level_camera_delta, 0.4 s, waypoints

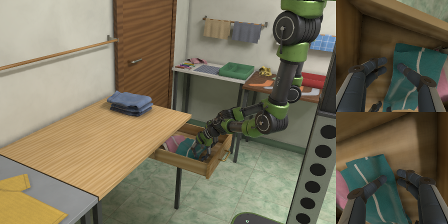R 280 905 1571, -15 99 8, 78 16 -60, 21, tips 0 -20 146, 12 19 146, -12 19 147. L 217 895 1409, -11 99 5, -95 -12 30, 21, tips 0 20 146, 12 -19 146, -12 -19 147. Base. Camera 1631, 2 41 91, 100 -5 0

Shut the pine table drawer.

R510496494497500495505t500497500i500503500m500503500 L509496496498500494501t500500500i500499500m500500500 B500500500
